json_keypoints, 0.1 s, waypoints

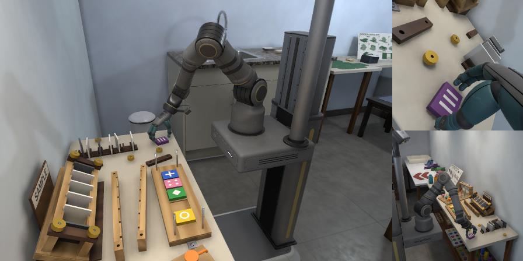R 386 -136 25, 0 -1 -100, 97 24 -1, 57, tips 13 4 105, 20 73 105, 6 74 105. Base. Camera 532 837 540, -27 -86 -44, -96 29 1
{"arm": {"points": [386.7, -135.6, 144.7, 348.8, -145.8, 24.9, 423.7, -127.1, 24.5], "thumb": [12.9, 4.0, 104.6], "index": [19.8, 73.5, 105.3], "middle": [5.6, 74.1, 105.3]}, "base": [0.0, 0.0, 0.000]}

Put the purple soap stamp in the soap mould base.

{"arm": {"points": [385.8, -136.5, 135.0, 353.5, -144.8, 15.0, 418.7, -128.2, 15.1], "thumb": [12.9, 8.0, 104.6], "index": [19.7, 67.4, 105.3], "middle": [5.6, 68.1, 105.3]}, "base": [-0.7, 0.5, 0.000]}
